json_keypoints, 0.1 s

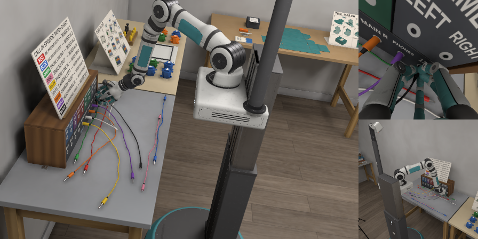R 645 -264 67, 76 0 -65, -20 -95 -23, 11, tips 0 -13 144, 11 -4 144, 6 9 143, -6 16 147, -14 -9 146. Camera 221 1493 1169, 0 -84 -55, -99 -8 13
{"arm": {"points": [554.3, -264.1, 145.3, 648.2, -249.1, 70.4, 642.0, -278.6, 63.2], "thumb": [0.0, -12.5, 144.1], "index": [11.3, -3.9, 144.0], "middle": [6.1, 9.0, 142.5], "ring": [-5.5, 16.1, 146.6], "little": [-13.9, -9.0, 145.7]}}

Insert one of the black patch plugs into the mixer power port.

{"arm": {"points": [550.1, -264.6, 148.0, 644.3, -239.9, 73.3, 633.9, -288.4, 61.6], "thumb": [0.0, -24.7, 146.1], "index": [23.5, -7.5, 146.0], "middle": [14.8, 20.2, 145.6], "ring": [-14.2, 21.6, 146.6], "little": [-24.5, -9.0, 146.2]}}
